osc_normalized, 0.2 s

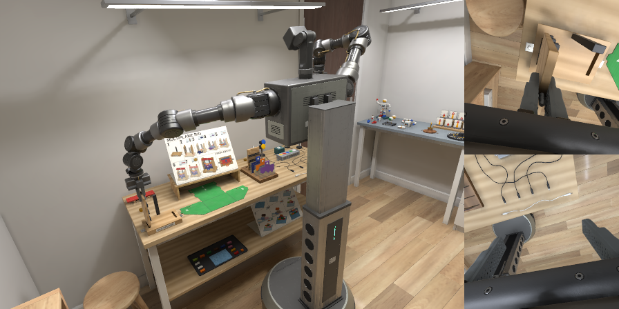R 427 -467 534, 0 0 -100, 0 -100 0, 110. L 350 785 184, 0 0 -100, 7 -100 0, 10. Base. Camera -885 875 840, 83 -41 -37, -47 -88 -8

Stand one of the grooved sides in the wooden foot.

[0.000, 0.000, 0.000, 0.000, 0.000, 0.000, -1.00, -0.003, 0.007, -0.008, 0.005, -0.004, 0.000, 1.00, 0.000, 0.000, 0.000]
